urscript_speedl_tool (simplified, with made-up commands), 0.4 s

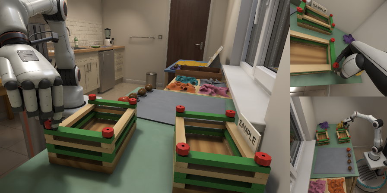R -241 218 419, 1 100 0, 75 0 -66, 10, tips 16 42 177, 26 85 178, 9 63 99, -14 59 87, -31 58 79. Base. Camera 347, 1 32 95, 100 -4 0

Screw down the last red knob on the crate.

speedl(in_tool([0.000, 0.000, 0.000, 0.00, 0.00, 0.00]), a=5)
rq_move(228)
set_thumb([-0.002, -0.040, 0.008])
set_index([-0.008, 0.039, 0.009])
set_middle([0.000, 0.000, 0.000])
set_ring([0.000, 0.000, 0.000])
set_little([0.000, 0.000, 0.000])
set_base([0.000, 0.000, 0.000])
